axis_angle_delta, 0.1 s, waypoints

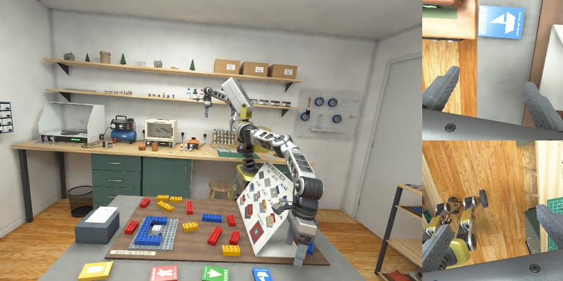R 297 -358 1283, 0 0 -100, 0 -100 0, 110. L 49 800 950, 9 3 -100, -20 -98 -5, 84. Base. Camera 373 1304 1379, -8 -98 -18, -100 7 7

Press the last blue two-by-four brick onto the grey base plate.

right position: 0.0 0.0 0.0
left position: -8.7 -1.1 0.8; rotation: -0.13 0.82 0.56 2.0
base: 0.1 0.0 0.0
